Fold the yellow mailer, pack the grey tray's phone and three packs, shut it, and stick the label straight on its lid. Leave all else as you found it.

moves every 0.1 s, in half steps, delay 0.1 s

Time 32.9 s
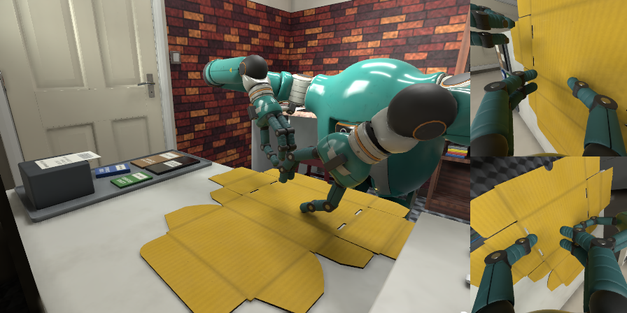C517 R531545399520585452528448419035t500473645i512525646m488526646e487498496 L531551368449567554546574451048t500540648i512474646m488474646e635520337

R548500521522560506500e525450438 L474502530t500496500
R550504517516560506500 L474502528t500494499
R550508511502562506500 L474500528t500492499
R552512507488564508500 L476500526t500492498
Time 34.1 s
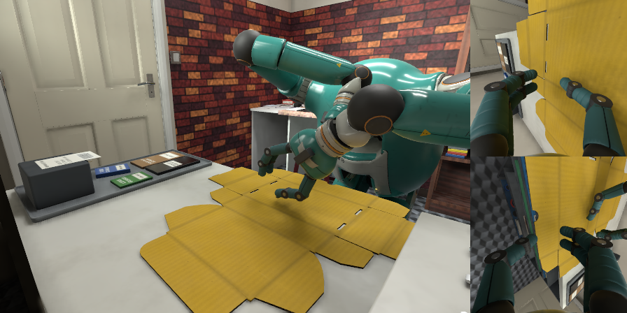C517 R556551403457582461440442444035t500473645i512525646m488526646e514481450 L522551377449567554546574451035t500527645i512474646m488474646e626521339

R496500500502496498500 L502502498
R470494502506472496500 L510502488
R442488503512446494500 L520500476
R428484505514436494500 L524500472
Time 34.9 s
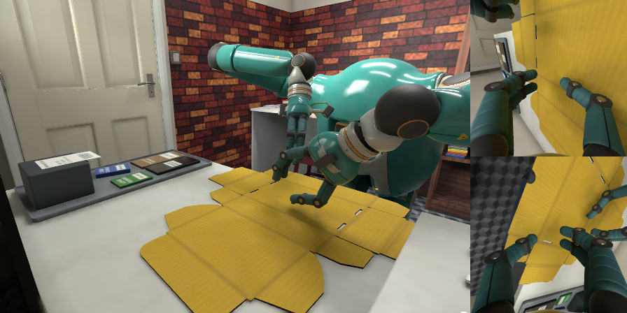C517 R538547403491589456483455412035t500473645i512525646m488526646e493486480 L529551369449567554546574451035t500527645i512474646m488474646e633520338

R412498483492440494500 L524502472
R408502479486444494500 L516500482
R404506475482446494500
R402508471480446494500e484576520 Le498500500
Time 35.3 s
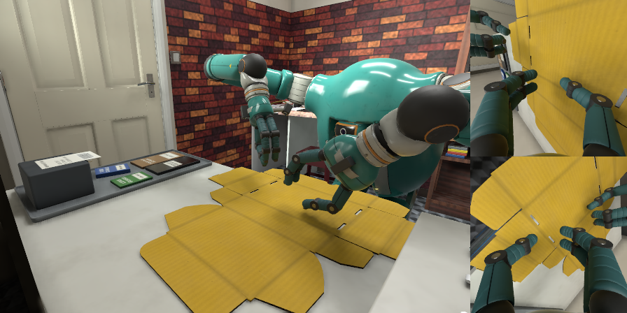C517 R520546399514586452518450416035t500473645i512525646m488526646e488493497 L534552365449567554546574451035t500527645i512474646m488474646e637520337

R400508466480446494500e486596494
R404512469480448494500e492592470 L500500498e500500500
R416516471482452496500 Le500492500
R432522477484462498500
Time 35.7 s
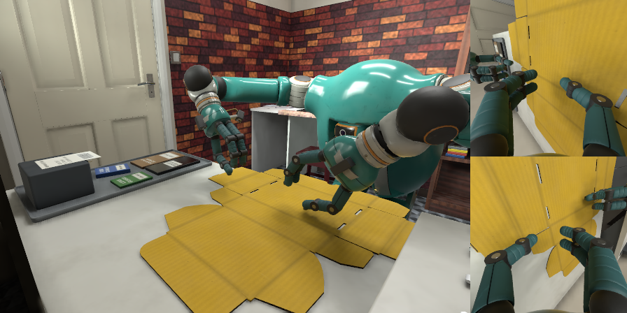C517 R497548391541576450546436439035t500473645i512525646m488526646e485513494 L533551365449567554546574451035t500527645i512474646m488474646e637520337

R464536487492480498500
R488534496
R498520500
R500506500500500502500
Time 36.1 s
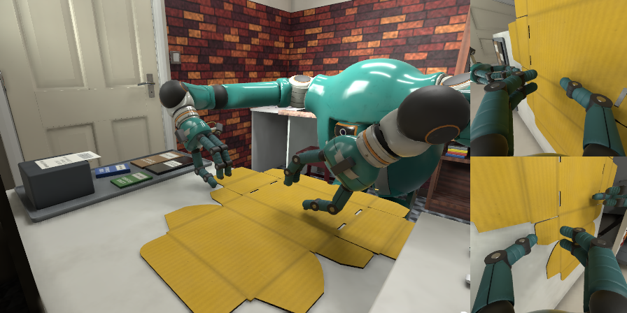C517 R493554390546574451550433446035t500473645i512525646m488526646e486518490 L534552365449567554546574451035t500527645i512474646m488474646e638520337

R500500500
hold
R500502500 L500504500
R500512498 L500514502
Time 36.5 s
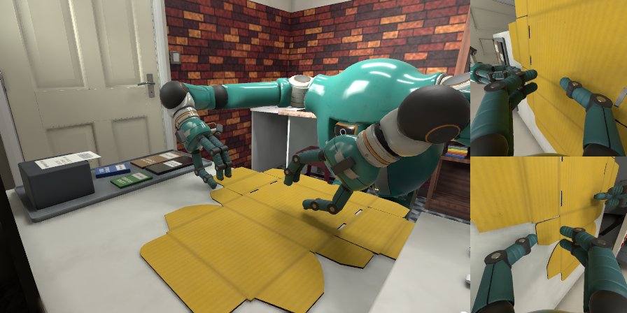C517 R493554390546574451551433446035t500473645i512525646m488526646e486518490 L534552365449567554546574451035t500527645i512474646m488474646e638520337

R500518496 L500524502
R500514498 L500528500
R502510496 L500526500
R506508492t500495502 L498520500t500504501
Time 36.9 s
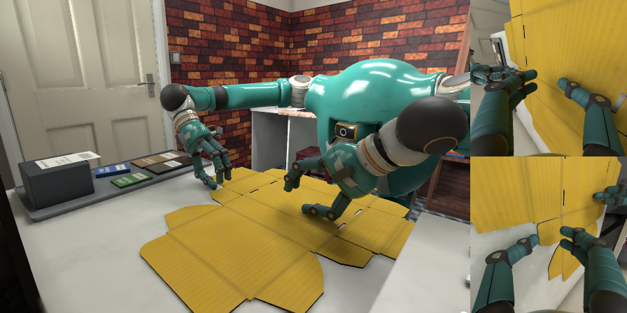C517 R493556389545574451551433446031t500477644i512525646m488526646e486519490 L534555365449567554545574451030t500522644i512474646m488474646e638522337

R512508486t500494502 L498516502t500507502
R514508484 Lt500510503
R514510484t500493502 Lt500512504
Rt500494503 Lt500513504
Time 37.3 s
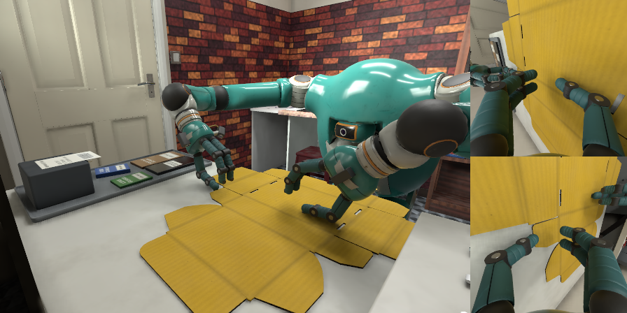C517 R494555388545575451551434445033t500475644i512525646m488526646e486519488 L534556365449567554545574451028t500519643i512474646m488474646e638522337

R510512488t500495503 Lt500515504
Lt500515504
Lt500517504
Lt500518504
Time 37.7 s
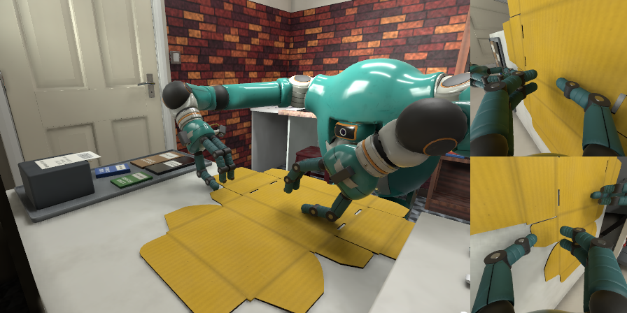C517 R494555388544575452551434445036t500473645i512525646m488526646e486519488 L534555365449567553545574451029t500521644i512474646m488474646e638522337

Lt500518504
Lt500519504
R510520488 Lt500520504
R512524486t500497502 Lt500521504
R514526484
R514528484 Lt500521503
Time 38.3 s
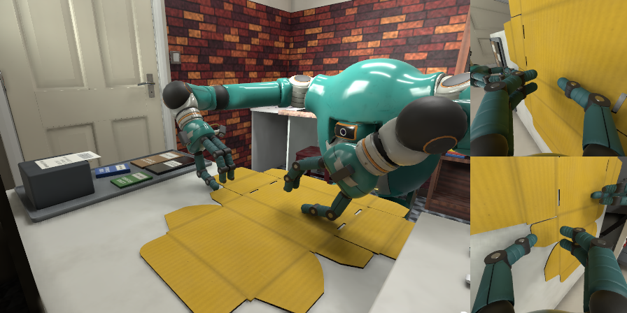C517 R494555388544576452551434445035t500473645i512525646m488526646e486519488 L534555365448567553545574450031t500523645i512474646m488474646e638522337

Lt500522503
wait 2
R516530484 L498524500t500522502
R518536482t500494503
R520540480t500493503
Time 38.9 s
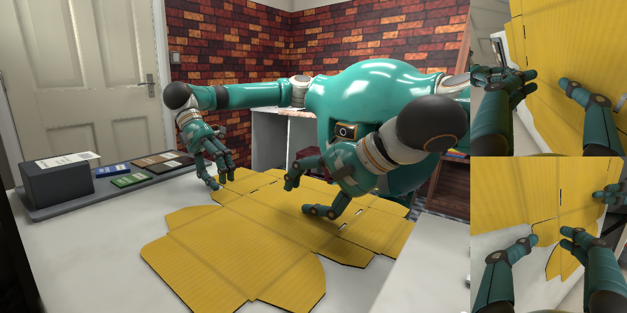C517 R494555387544576452552435445033t500475645i512525646m488526646e486519487 L534555365448567553545574450033t500525645i512474646m488474646e638522337

R520542480t500491503
Rt500489504 Lt500520503
Rt500487505
Rt500485505 Lt500519503
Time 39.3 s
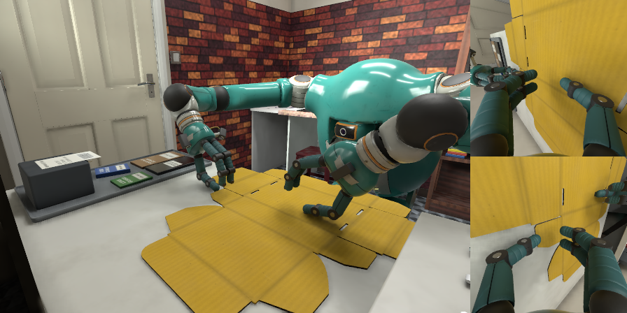C517 R494556387543576451552435445029t500479643i512525646m488526646e486519487 L534554365449567553545574450035t500527645i512474646m488474646e638522337

Rt500484506
Rt500483506 Lt500518503
Rt500483506
Rt500483506
R522546480t500482506
R524554478 Lt500517503
R524562478t500481506
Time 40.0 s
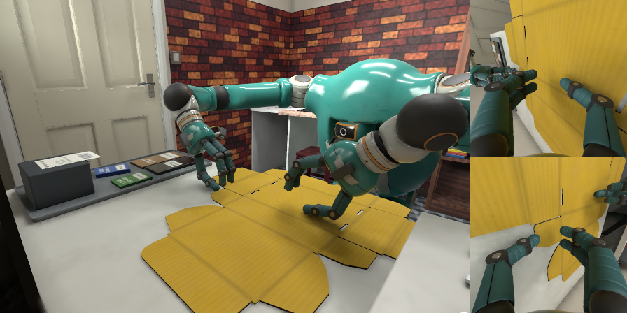C517 R494556387543576451552435445030t500478643i512525646m488526646e486519487 L534554365448567553545574450035t500527645i512474646m488474646e638522337

R526568476
R496506494502500500500i500499500m500499500 L496506492500500500500t500516504
Rt500475507
Rt500476505 Lt500514503
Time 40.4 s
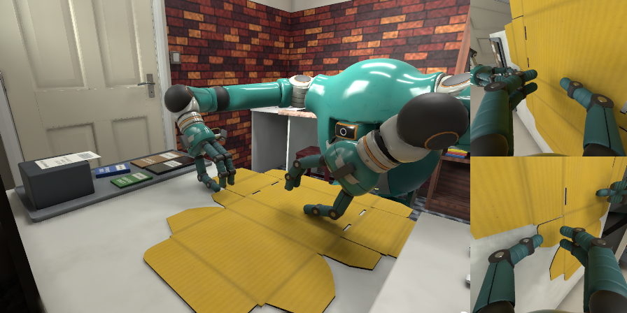C517 R494556387543577452553436444028t500480644i512525646m488525646e487519487 L534554365449568553546574450036t500528645i512474646m488474646e638521337

Lt500512502
Rt500481502
R498520500500498496500i500501500m500501500 L500520498502500498500t500510501
R496516502498494492500t500481501 L500534500504498496500t500509501
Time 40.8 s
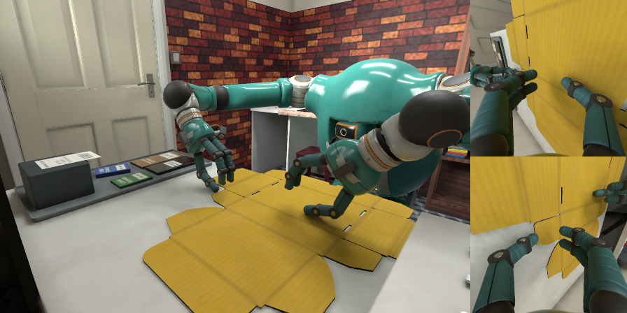C517 R494555386543576451552435445033t500475647i512525646m488525646e487519486 L534553364448567553545574450038t500529647i512474646m488474646e638521337

R494516504498494492500 L498540500504496496500
R494522504t500483501 L498536504504498498500t500512502
R496526502502498498500t500484501
R502526498t500484501 L496528506t500517504
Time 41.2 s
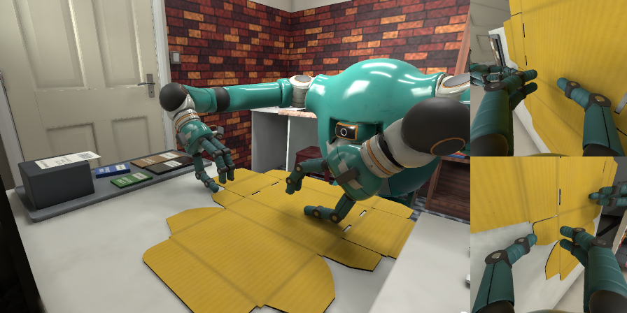C517 R494555386547573451552432448035t500474646i512526646m488526646e487521486 L534555363447567553547574452030t500521643i512474646m488474646e639522337

R506524492 Lt500518504
R510522488 Lt500519504
R512524488t500485502 Lt500520504
R510524490502500498500t500486503
